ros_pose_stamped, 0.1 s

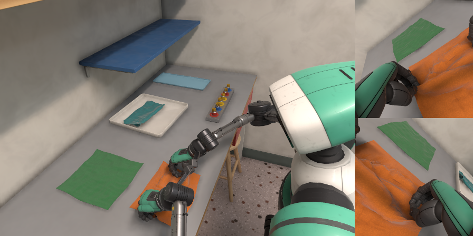R 508 -104 13, -1 0 -100, 100 2 -1, 0, tips 18 50 116, 21 60 123, 4 64 123, -12 80 122, -28 83 110. L 515 90 35, 4 -11 -99, -100 8 -5, 0, tips 15 -52 119, 22 -59 125, 4 -56 125, -12 -52 122, -28 -54 109. Base. Camera 213 526 760, 35 -75 -56, -92 -40 -5
right_pose: {position: {x: 0.5083, y: -0.1036, z: 0.0129}, orientation: {x: -0.698, y: -0.716, z: 0.000, w: 0.004}}
right_gripper: {position: 0.0000}
right_thumb: {thumb_x: 0.0177, thumb_y: 0.0504, thumb_z: 0.1157}
right_index: {index_x: 0.0206, index_y: 0.0599, index_z: 0.1229}
right_middle: {middle_x: 0.0043, middle_y: 0.0637, middle_z: 0.1229}
right_ring: {ring_x: -0.0124, ring_y: 0.0800, ring_z: 0.1217}
right_little: {little_x: -0.0278, little_y: 0.0828, little_z: 0.1096}
left_pose: {position: {x: 0.5150, y: 0.0904, z: 0.0351}, orientation: {x: 0.677, y: -0.733, z: 0.056, w: 0.024}}
left_gripper: {position: 0.0000}
left_thumb: {thumb_x: 0.0145, thumb_y: -0.0520, thumb_z: 0.1189}
left_index: {index_x: 0.0220, index_y: -0.0587, index_z: 0.1254}
left_middle: {middle_x: 0.0039, middle_y: -0.0561, middle_z: 0.1246}
left_ring: {ring_x: -0.0123, ring_y: -0.0520, ring_z: 0.1220}
left_little: {little_x: -0.0281, little_y: -0.0540, little_z: 0.1094}
base: {forward: 0.0000, left: 0.0000, turn_left: 0.000}

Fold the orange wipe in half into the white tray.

right_pose: {position: {x: 0.5080, y: -0.1035, z: 0.0117}, orientation: {x: -0.698, y: -0.716, z: 0.002, w: 0.005}}
right_gripper: {position: 0.0629}
right_thumb: {thumb_x: 0.0147, thumb_y: 0.0034, thumb_z: 0.1247}
right_index: {index_x: 0.0206, index_y: 0.0909, index_z: 0.1259}
right_middle: {middle_x: 0.0043, middle_y: 0.0907, middle_z: 0.1259}
right_ring: {ring_x: -0.0124, ring_y: 0.0920, ring_z: 0.1217}
right_little: {little_x: -0.0268, little_y: 0.0908, little_z: 0.1085}
left_pose: {position: {x: 0.5153, y: 0.0905, z: 0.0348}, orientation: {x: 0.677, y: -0.733, z: 0.056, w: 0.024}}
left_thumb: {thumb_x: 0.0224, thumb_y: -0.0856, thumb_z: 0.0925}
left_index: {index_x: 0.0194, index_y: -0.0300, index_z: 0.1101}
left_middle: {middle_x: 0.0047, middle_y: -0.0418, middle_z: 0.1178}
left_little: {little_x: -0.0279, little_y: -0.0548, little_z: 0.1094}
